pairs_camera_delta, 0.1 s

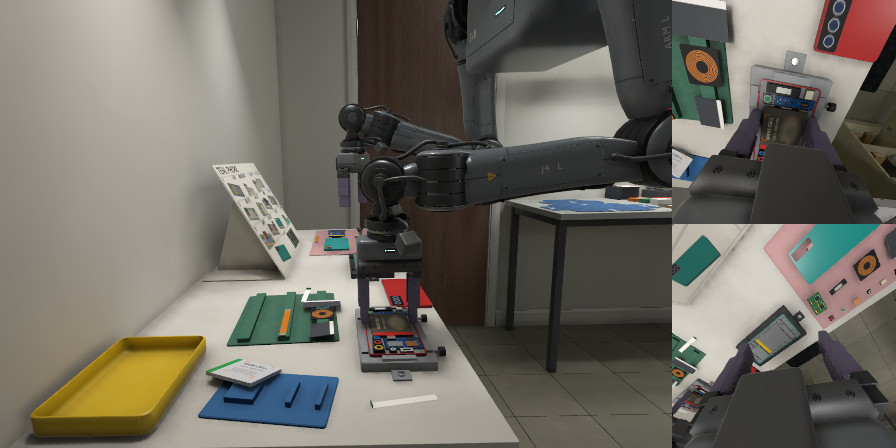R 49 -63 1030, 3 98 17, 50 -16 85, 94. L 82 141 613, 3 99 17, 100 -2 -1, 64. Base. Camera 273, -3 -99 -17

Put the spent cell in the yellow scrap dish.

R: position x=+0 y=+0 z=+0 | L: position x=+0 y=+0 z=+0 grip=-10
